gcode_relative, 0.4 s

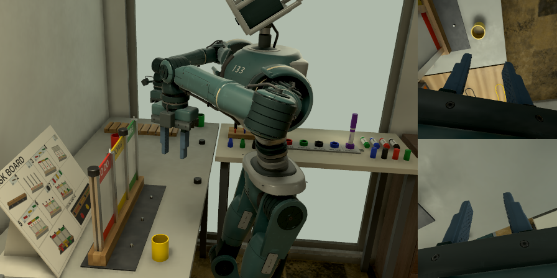R 303 -405 187, 0 0 -100, -51 -86 0, 44. L 329 247 321, 1 0 -100, -77 63 -1, 44. Base. Camera 449 1257 763, -19 -91 -37, -98 19 3

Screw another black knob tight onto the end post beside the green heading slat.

T2 G91 G1 X-13.5 Y0.7 Z-0.8
